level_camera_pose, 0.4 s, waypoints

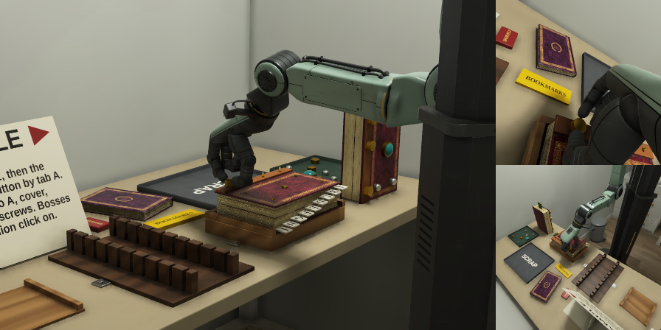R -26 444 1525, 0 100 0, -57 0 82, 11, tips 22 35 128, 24 78 130, 8 52 90, -13 49 79. Base. Camera 535, 0 26 97, 100 -1 0
R494611631500600500443500582011t500500500i500500500m500500500r500500500 B500500500

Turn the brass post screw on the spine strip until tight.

R493611632500600500411500545011r500500499
